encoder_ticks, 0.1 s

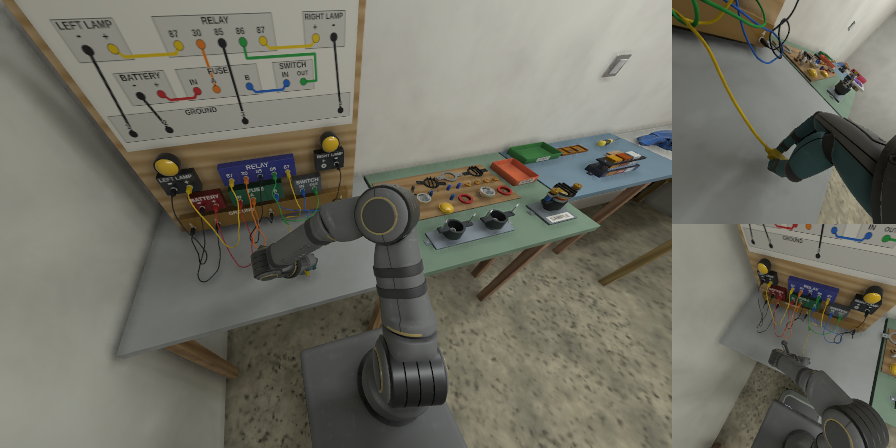R joints 12 41 57 119 106 -78 -17, 404 132 28, 15 5 -99, 29 -96 0, 2, tips 12 27 104, 14 46 106, 6 36 53. Torso joints 518. Base. Head -15 48. Camera 16 139 668, 65 -17 -74, -26 -97 0
2183,2510,2702,3404,3258,1160,1859,2,12,27,104,14,46,106,6,36,53,518,0,0,2048,1878,2595

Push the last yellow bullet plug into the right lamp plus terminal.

2342,2404,2751,3525,3218,1277,1726,0,14,40,100,16,34,100,6,37,53,518,0,0,2048,1879,2595
